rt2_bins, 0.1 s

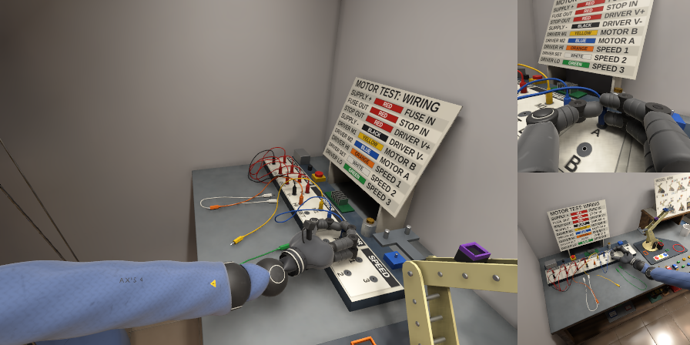R 969 -408 69, 96 28 -2, 28 -96 5, 0, tips 0 -13 160, 15 3 161, -15 11 161. Base. Camera 543 -840 538, 34 81 -47, 92 -39 0

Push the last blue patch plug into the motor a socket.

0 128 128 126 128 128 128 255 128 128 128 128 128 128 128 128 128 128 128 128
